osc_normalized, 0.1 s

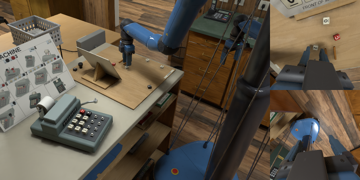R 211 -215 944, 0 0 -100, 0 -100 0, 94. L 509 282 895, -1 0 -100, 100 2 -1, 34. Base. Camera -570 818 1636, 69 -38 -62, -46 -89 3

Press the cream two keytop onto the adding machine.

[0.000, 0.000, 0.000, 0.000, 0.000, 0.000, -1.00, 0.002, -0.001, -0.006, 0.000, 0.000, 0.000, 0.27, 0.000, 0.000, 0.000]
